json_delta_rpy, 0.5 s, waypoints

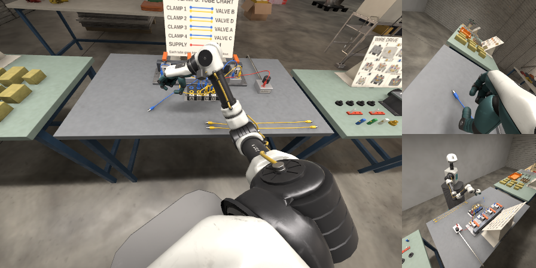R 553 -247 129, 16 25 -95, 64 71 29, 13, tips 17 27 107, 17 67 108, 6 43 74, -10 41 66, -21 39 60. Base. Camera 102 -50 503, 43 -38 -82, -59 -80 6

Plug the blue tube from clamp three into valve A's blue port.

{"arm": {"position": {"x": 67.9, "y": 26.5, "z": -74.1}, "rotation": {"roll": 8.4, "pitch": 25.2, "yaw": -19.3}, "grip": 0.13, "thumb": {"thumb_x": 0.4, "thumb_y": -0.2, "thumb_z": -0.5}, "index": {"index_x": -0.1, "index_y": -0.6, "index_z": -0.2}, "middle": {"middle_x": -0.1, "middle_y": 0.0, "middle_z": 0.0}, "ring": {"ring_x": -0.1, "ring_y": -0.3, "ring_z": -0.1}, "little": {"little_x": 0.2, "little_y": 0.0, "little_z": 0.1}}}
